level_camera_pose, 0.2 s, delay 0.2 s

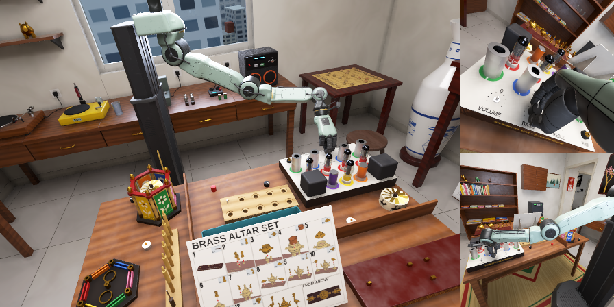R 411 727 1038, 1 100 -1, 4 -1 -100, 19, tips 19 38 148, 31 75 149, 8 77 149, -13 52 67. Base. Camera 818, -6 56 82, 99 10 0
R603682510501600499504499400019t500500500i500500500m500500500r500500500 B500500500

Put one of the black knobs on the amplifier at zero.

R603683510500600500514500401004t502515495i499492498m500493498
